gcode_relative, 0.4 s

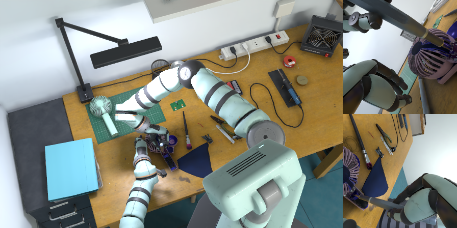R 380 -230 133, -36 40 -84, -80 -59 6, 2, tips 13 28 105, 14 49 106, 6 38 54. L 479 -217 54, 42 -23 -88, -43 80 -41, 9, tips 12 -29 104, 17 -50 105, 4 -50 105. Camera 103 288 1460, 20 -43 -88, -91 -42 0

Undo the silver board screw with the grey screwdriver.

T1 G91 G1 X-2.4 Y-1.8 Z-0.5 A3.7 B-6.1 C-32.0 S0.0
T1 M100 (thumb) 0.6 6.6 -2.0
T1 M100 (index) 0.6 -4.9 -2.3
T1 M100 (middle) 0.0 0.0 -1.8
T2 G91 G1 X0.1 Y-0.3 Z-0.1 A0.0 B0.0 C0.0 S8.4
